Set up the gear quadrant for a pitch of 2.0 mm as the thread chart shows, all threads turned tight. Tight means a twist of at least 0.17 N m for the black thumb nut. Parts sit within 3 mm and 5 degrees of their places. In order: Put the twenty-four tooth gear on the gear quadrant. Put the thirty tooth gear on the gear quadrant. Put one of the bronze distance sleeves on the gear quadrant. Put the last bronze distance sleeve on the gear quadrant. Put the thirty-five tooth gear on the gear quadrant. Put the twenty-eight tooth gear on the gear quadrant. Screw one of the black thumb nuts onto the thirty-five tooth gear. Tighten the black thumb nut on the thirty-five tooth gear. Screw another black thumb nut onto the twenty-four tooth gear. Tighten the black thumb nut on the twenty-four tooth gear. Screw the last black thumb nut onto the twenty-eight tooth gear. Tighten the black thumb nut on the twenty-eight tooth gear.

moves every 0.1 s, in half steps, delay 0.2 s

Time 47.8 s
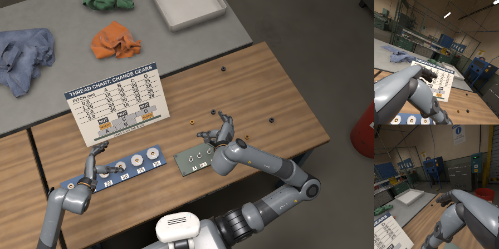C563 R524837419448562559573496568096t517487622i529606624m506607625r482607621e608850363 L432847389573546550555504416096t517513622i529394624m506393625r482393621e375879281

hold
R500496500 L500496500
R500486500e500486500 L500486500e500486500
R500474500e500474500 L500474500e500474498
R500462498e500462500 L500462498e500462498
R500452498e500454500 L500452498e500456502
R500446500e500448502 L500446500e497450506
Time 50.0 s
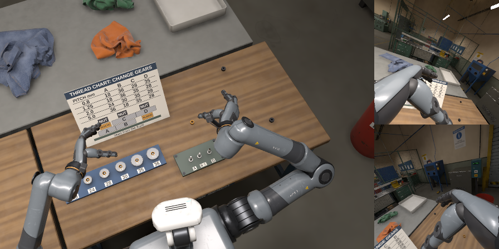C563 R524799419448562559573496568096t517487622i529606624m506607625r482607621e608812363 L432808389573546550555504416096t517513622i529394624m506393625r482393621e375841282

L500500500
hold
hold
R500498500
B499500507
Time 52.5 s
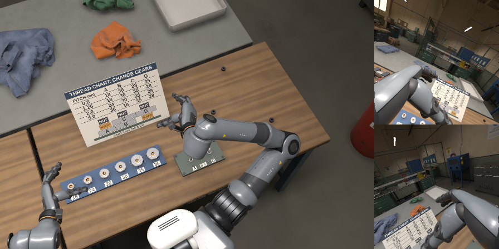C563 R485798413432562539547496588096t517487622i529606623m506607625r482607621e583811386 L407808356554546571578504438096t517513622i529394624m506393625r482393621e388840235

E472520
E450536
E440543
E451535
hold
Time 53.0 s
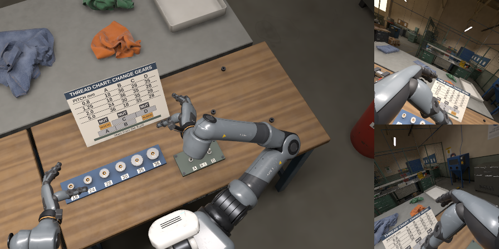C563 R485798413432562539547496588096t517487622i529606623m506607625r482607621e583811387 L407808355554546571579504438096t517513622i529394623m506393625r482393621e388840235

hold
hold
hold
hold
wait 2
R498500500
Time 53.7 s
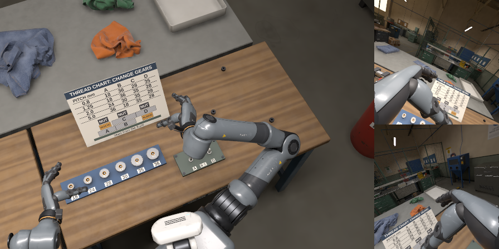C563 R485798413432562539547496588096t517487622i529606623m506607625r482607621e583811387 L407808355554546571579504438096t517513622i529394624m506393625r482393621e388840235

R493506496495496505500
R481514493487490511500
R468522488479484517500
R457526481469480525500
R445526472461476533500
R435522463452472541500e489550503
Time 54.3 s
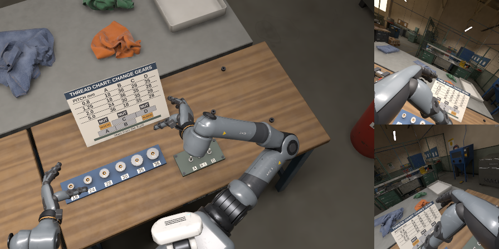C563 R480801410423558526539511591096t517487622i529606623m506607625r482607621e582816387 L408808355554546571579504438096t517513622i529394624m506393625r482393621e388840235

R429512453442470549500e489554501
R428498444429470558500e481566501
R430480443417470566500e473578499
R434458450407472571500e466582497
R444440467397476573500e460582494
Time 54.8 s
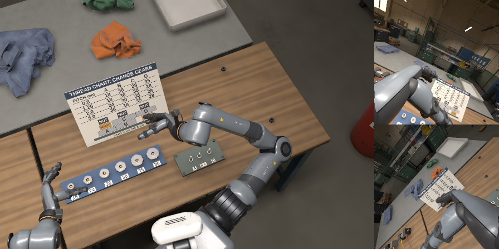C563 R463804398405527485504560580096t517487622i529606623m506607625r482607621e579828388 L408808355554546571579504438096t517513622i529394624m506393625r482393621e388840235

R455428489386478574500e453584490
R464426518376482572500e446584486
R470438552368484565500e438582482
R469464581361486559500e432580476
R460502601357488550500e428576473
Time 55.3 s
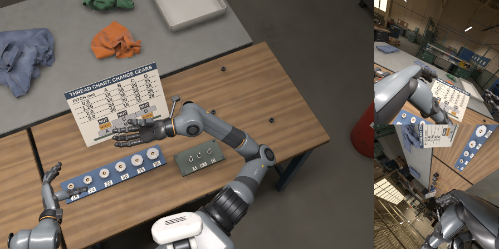C563 R449783394425435489437576483096t517487622i529606623m506607625r482607621e564852386 L408808355554546571579504438096t517513622i529394624m506393625r482393621e388840235

R444546605354488539500e425568469
R426588595354486529500e423562464
R407626571359486520500
R392650534366486507500e425544462
R382666494375484497500
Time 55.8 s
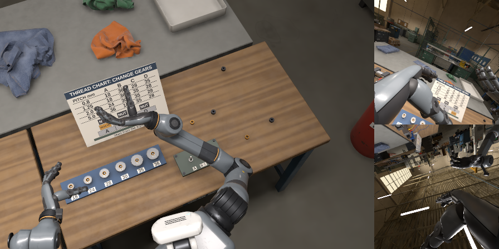C563 R434793423446454570430478432096t517487622i529606623m506607625r482607621e543869378 L408808356554546571579504438096t517513622i529394624m506393625r482393621e388840235

R381680455379482488500
R395686428385482483500e444528455
R420680416401486477500e459524452
R452668420419490471500e478518457
R477646428436492469500e490514466
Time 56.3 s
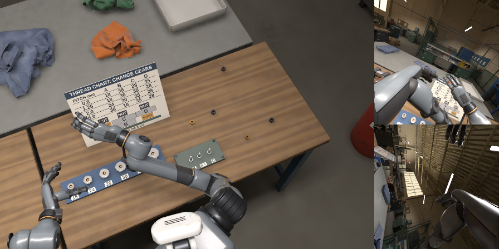C563 R404843415435543563433429480096t517487622i529606623m506607625r482607621e527878366 L407808355554546571579504438096t517513622i529394624m506393625r482393621e388840235

R490620435449492473500e494512474
R494590443462492478500e495508480
R497560456473494485500e496504484
R499534471484496490500
R501514488
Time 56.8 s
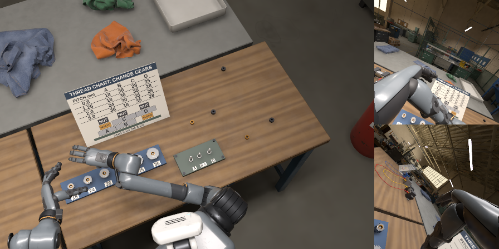C563 R399877396447580527418444507096t517487622i529606623m506607625r482607621e526881358 L408808355554546571579504438096t517513622i529394624m506393625r482393621e388840235

R500502498
hold
hold
hold
hold
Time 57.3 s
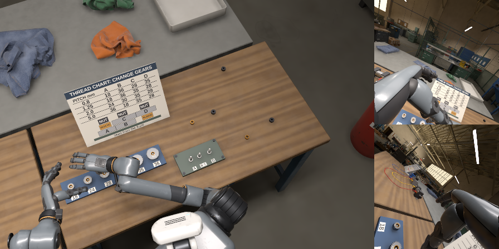C563 R399880393450583523416447509096t517487622i529606623m506607625r482607621e526881358 L408808355554546571579504438096t517513622i529394624m506393625r482393621e388840235

hold
Rr501494501
Rr503467498
Rr505439475
Rr504445454
Rr502470451
Rr500492473
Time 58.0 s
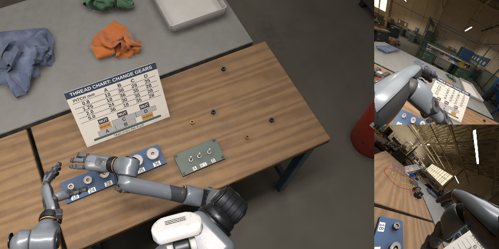C563 R399880393450583523416447509096t517487622i529606623m506607625r485571617e525881358 L407808355554546571579504438096t517513622i529394624m506393625r482393621e388840235

hold
Rr500500495
R498508501499500498500t500505501i500496501m500495500r500500496
R493524504496500491500t500510502i499490501m500489500
R488540507492500482500t500513502i499489501m500488500
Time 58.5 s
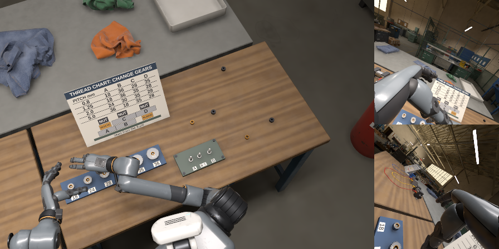C563 R399881393450583523416447509096t517487622i529606624m506607625r487540569e525881358 L407808355554546571579504438096t517513622i529394624m506393625r482393621e388840235

R483552510488500474500t500512501i499488500m500488500
R481554512485500469500i499488500m500488500
R483554510484500465500i499489500m500489500
R485552509484500465500i500495500m500495500
R487552509484500467500t500502498i500497500m500496500e455466538
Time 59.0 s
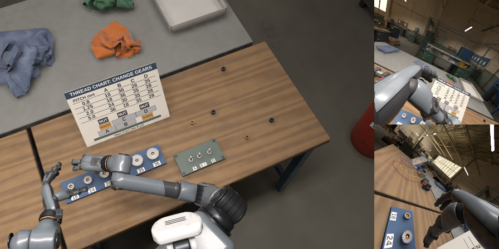C563 R396893395469594514407467513068t517503626i527587625m506588625r487540567e516876365 L407808355554546571579504438096t517513622i529394623m506393625r482393621e388840235

R491554512485500469500t500507499i500499500m500498500e460462543
R496556517487500472500t500504501i500496500m500496500r500500499
R498546514491500479500t499500500i500499500m500499500
R499524506t500501500
Rt500510499i500497500m500496499r500500499
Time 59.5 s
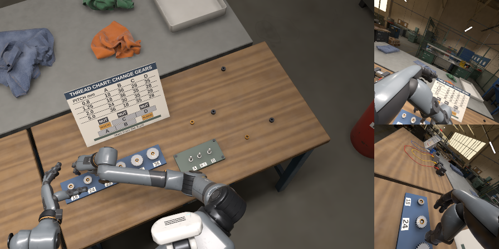C563 R394908398498600501401497515057t517508624i527581625m506582625r487540567e505868372 L407808356554546571579504438096t517513622i529394624m506393625r482393621e388840235

R502498499500500500500t500499500i500501500m500501500r500500501
R502498499t500500499i500501500m500501500r500500501
Rt500498500i500503500
R494508499m500501500
R487524493e492492506
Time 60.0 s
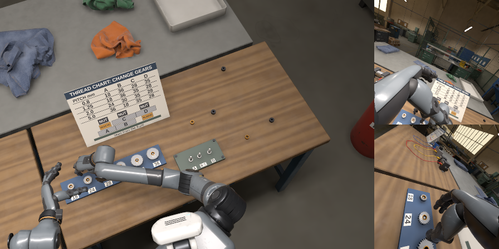C563 R394910398500600500401500515055t517510624i527581625m506582624r487540567e504868372 L408808355554546571579504438096t517513622i529394624m506393625r482393621e388840235

R482540489e488488507
R480552489e486488507
R482552489e484490504
R493544496e490496499
R498534500
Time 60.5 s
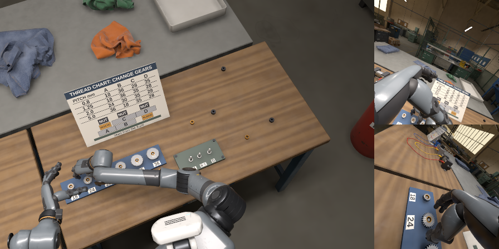C563 R390919396500600500401500515056t517511624i527583625m506583624r487540567e501865374 L407808355554546571579504438096t517513622i529394624m506393625r482393621e388840235

R502526500
R502516500
hold
hold
hold
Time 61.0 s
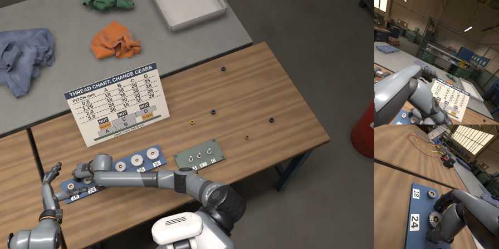C563 R389925395499600500401499515055t517511624i527583625m506583624r487540567e499865373 L408808355554546571579504438096t517513622i529394624m506393625r482393621e388840235

R502504500t500505500i500495500m500495500
R504496501
R502494500
Rt500504500i500495500m500495500
Rt500504500i500495500m500495500
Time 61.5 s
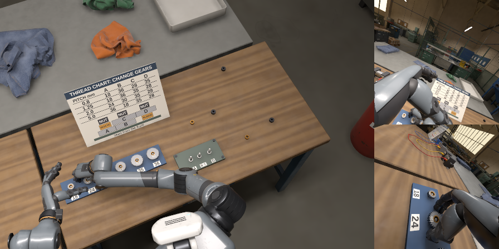C563 R389925395500600500401500515049t517514624i527580625m506579624r487540567e500865373 L407808355554546571579504438096t517513622i529394624m506393625r482393621e388840235

Rt500504500i500495500m500495500
Rt500504500i499495500m500495500
Rt500504500i500495500m500495500
Rt500499500i500499500m500495500
Rt500504499i500498499m500499499
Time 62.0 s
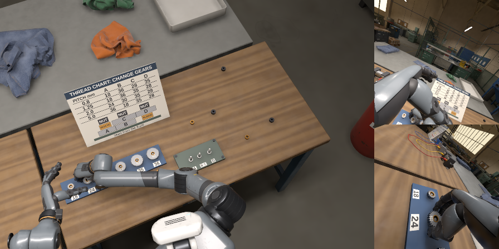C563 R389925395500600500401500515037t517518624i526572625m506571625r487540567e500865373 L407808355554546571579504438096t517513622i529394624m506393625r482393621e388840235

Rt501511498i500495499m500498499r500500497
Rt501518496i499493498m500496498
Ri499492499m500494498r500500497
Rt501516497i499491498m500493498r500500497
Rm500492498r500500497
Rt502515497r500500497
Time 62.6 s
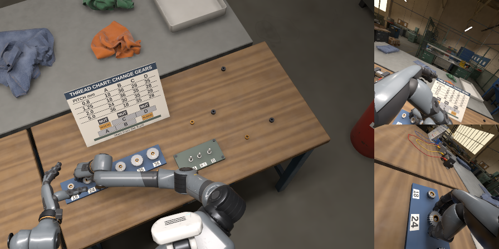C563 R389925395500600500401500515034t516520623i526572625m506571624r487540563e500865373 L407808355554546571579504438096t517513622i529394624m506393625r482393621e388840235

Rr500500497
hold
R502498500m500493498r500501497
R502488500
R500476500
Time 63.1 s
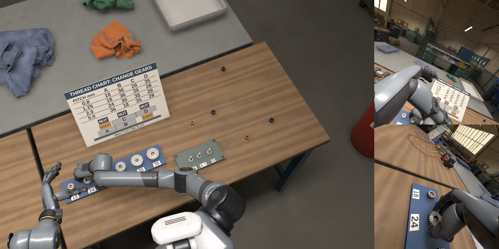C563 R389924395500600500401500515034t517520623i526571625m506570624r487540559e500865373 L407808355554546571579504438096t517513622i529394624m506393625r482393621e388840235

R502460500r500501499
R510450501501502502500
R540454506507508514500
R571462512511512523500
R586474512513514528500
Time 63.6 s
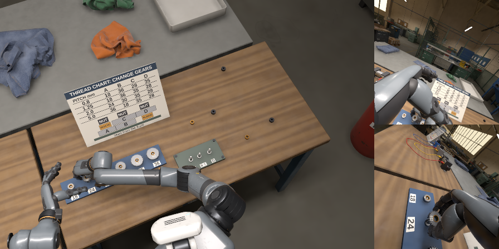C563 R392914396495600502402495518034t517520623i526571625m506570624r487542557e507867375 L407808355554545571579504438096t517513622i529394623m506393625r482393621e388840235

R582480511514512533500
R580486510514512533500
R578488510515512531500
R584490511517514529500
R593490516518516527500
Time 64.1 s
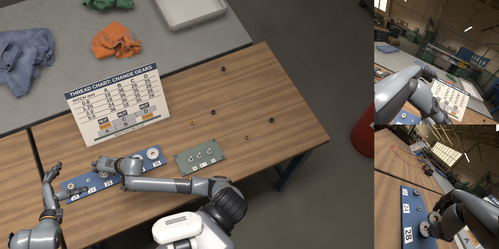C563 R414908400469593517410465527034t517520623i526571625m506570624r487542557e538878365 L408808356554545571578504438096t517513622i529394624m506393625r482393621e388840235

R601492518512516519500
R605492519506516510500
R604494520503518503500
R602494520500518498500
R602496520499518496500
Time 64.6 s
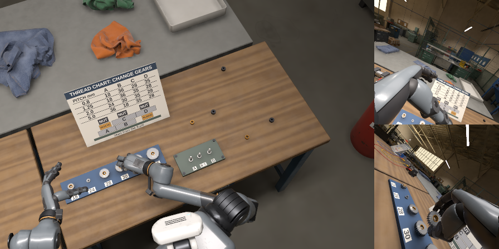C563 R437906405459586531421450534034t517520623i526571624m506569624r487542557e556880349 L408808355554545571578504438096t517513622i529394623m506393625r482393621e388840235

R604498520500518494500
R606500521496518491500
R604500522491518487500
R595502522484518481500
R587504522477516478500
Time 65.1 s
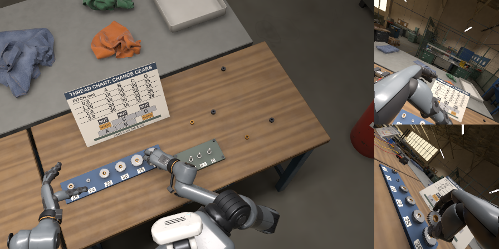C563 R468905411471589534425456550034t517520623i526571624m506569624r487542557e577872337 L408808355554545571578504438096t517513622i529394624m506393625r482393621e388840235

R581506523473514477500
R579506522472514479500
R581510521470514480500e542440544
R584512519470512482500
R578514518477512486500
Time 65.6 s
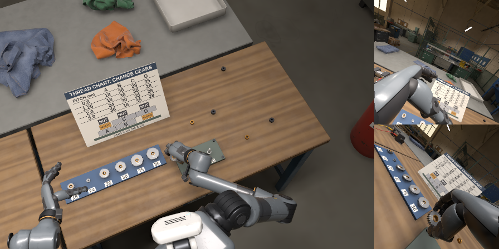C563 R489907416490598517427482565034t517520623i526571624m506569624r487542557e587861344 L407808356554545571579504438096t517513622i529394624m506393625r482393621e388840235

R564516516484510492500
R537512509491506496500
R512502503497502497500
hold
hold
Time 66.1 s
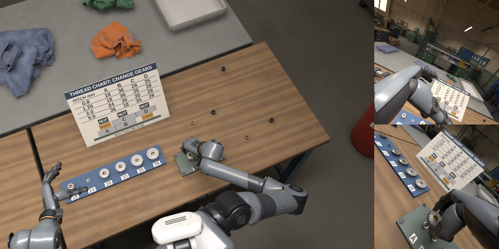C563 R505910419499600500431499573034t517520623i526571624m506569624r487542557e595850349 L408808355554546571579504438096t517513622i529394624m506393625r482393621e388840235

R501508504
R502514507
R503514505
R501512502
R500514500
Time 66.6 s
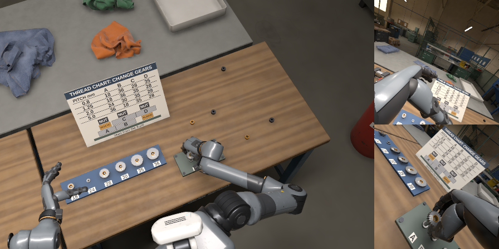C563 R506912420500600500431500573034t517520623i526571624m506569624r487542557e594850350 L408808355554546571579504438096t517513622i529394623m506393625r482393621e388840235

R500516500
R500522500
R500528500
R500528500
R500524500
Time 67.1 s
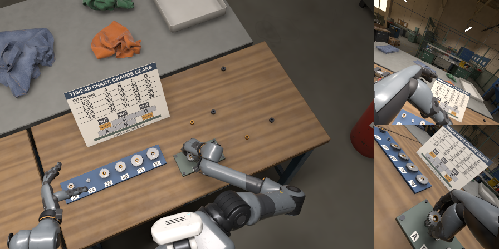C563 R506918421500600500431500573034t517520623i526571624m506569624r487542557e593853349 L407808355554546571579504438096t517513622i529394623m506393625r482393621e388840235

R500520500
R500516500
hold
hold
hold
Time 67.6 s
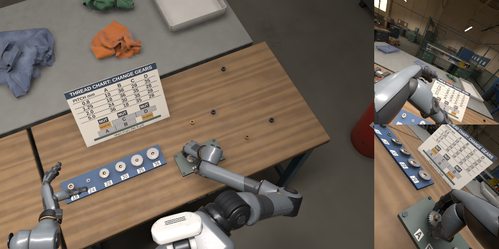C563 R506923420500600500431500573034t517520623i526571624m506569624r487542557e592855349 L407808355554546571579504438096t517513622i529394624m506393625r482393621e388840235

R500502500
R500504500
hold
hold
Rt500508499i500496499m500497499
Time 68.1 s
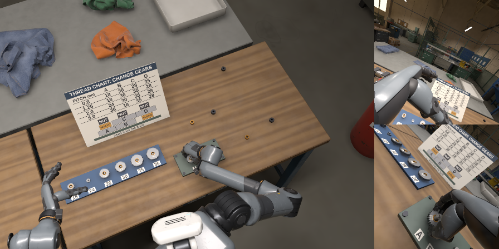C563 R506924421500600500431500573034t517520623i526571624m506569624r487542557e591855349 L408808355554546571579504438096t517513622i529394624m506393625r482393621e388840235

Rt500499500i500499500m500499500
Ri500501500m500501500
Rt500499500i500502500m500502500
Rt500499500i500502500m500503500
Rt500498500i500503500m500503500
Rt500492500i501508500m500510500r500499504
Rt500487500i501513500m500515500r500499505
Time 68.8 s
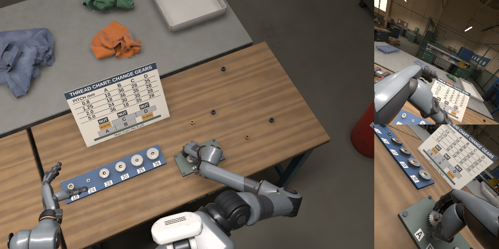C563 R506924420500600500431500573040t517517623i526574625m506573624r487542557e591855348 L408808355554546571579504438096t517513622i529394624m506393625r482393621e388840235

Rt500490500i501511500r500499505
Rr500499506
hold
hold
hold
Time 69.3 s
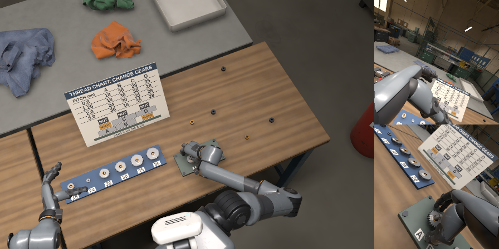C563 R506924421500600500431500573065t517506623i527587625m506587624r487540565e591855349 L407808355554546571579504438096t517513622i529394624m506393625r482393621e388840235

Rr500500501
R500488500
R500470500
R494448499
R486428497504498501500
R465434491511492505500
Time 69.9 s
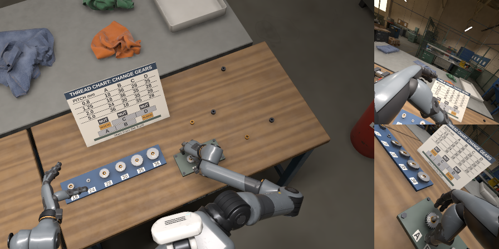C563 R505917421500600500431500573065t517505623i527587625m506587624r487540567e593853349 L408808355554546571579504438096t517513622i529394624m506393625r482393621e388840235

R432460483520486509500
R412486482528484513500
R412496482530484518500
R418500481530484520500
R420502482529484522500
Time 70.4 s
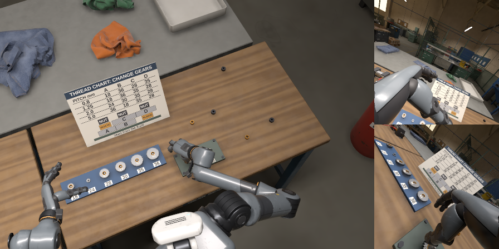C563 R490908418491598517425483564065t517505623i527587625m506587624r487540567e590857348 L408808355554546571579504438096t517513622i529394623m506393625r482393621e388840235

R413504484526484521500
R407504484518482517500
R400504489504482507500
R401504493488482491500
R405504499478482480500
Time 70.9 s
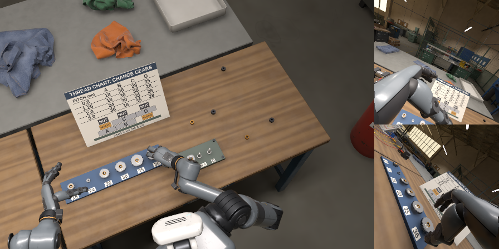C563 R463908413471590533421458545065t517505623i527587625m506587624r487540567e574873344 L408808355554546571579504438096t517513622i529394624m506393625r482393621e388840235

R415502501473484475500
R421502501474484473500
R421500501476484473500
R421500502479484476500
R422500505483484479500
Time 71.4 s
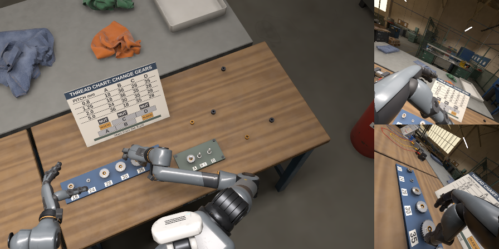C563 R439910412489599509408487537065t517505623i527587625m506587624r487540567e553870374 L408808356554546571579504438096t517513622i529394624m506393625r482393621e388840235

R443500506489488485500
R474498504
hold
hold
hold
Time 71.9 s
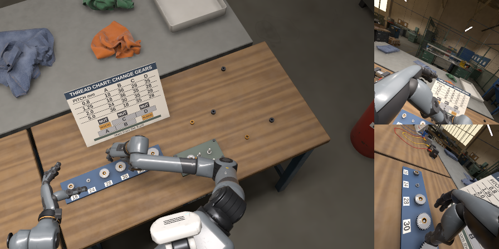C563 R428910413500600500405500530065t517505623i527587625m506587624r487540567e538866383 L407808356554546571579504438096t517513622i529394624m506393625r482393621e388840235

hold
R492520498
R487538493
R488548491
R490552491
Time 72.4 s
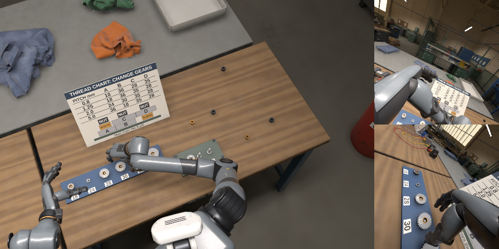C563 R427914412500600500405500530065t517505623i527587625m506587624r487540567e537867381 L407808356554546571579504438096t517513622i529394624m506393625r482393621e388840235

R495546495
R498536500
R500526500
R500520500
hold
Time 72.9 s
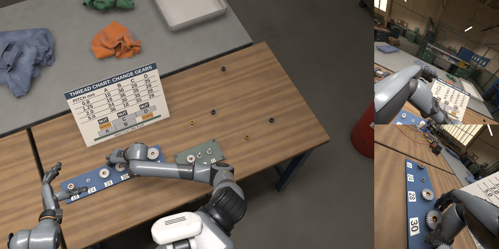C563 R425924411500600500405500530065t517505623i527587625m506587624r487540567e535870379 L407808355554546571579504438096t517513622i529394624m506393625r482393621e388840235

hold
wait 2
R502498500t500506500i499495500m500495500
R502496500
R500494500i499495500
Rt500505500i500495500m500495500
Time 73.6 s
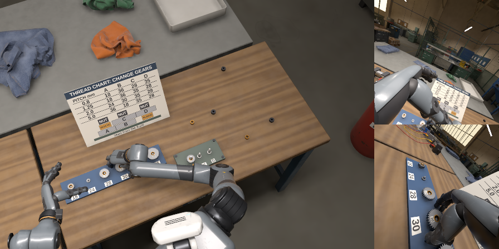C563 R425925411500600501405500530060t517508623i527585625m506585624r487540567e535870378 L407808355554546571579504438096t517513622i529394623m506393625r482393621e388840235

R500498500t500504500i500495500m500495500
Rt500504500i500495500
Rt500504500i500495500m500496500
Rt500499500i500500501m500496500
Ri500501500m500496500
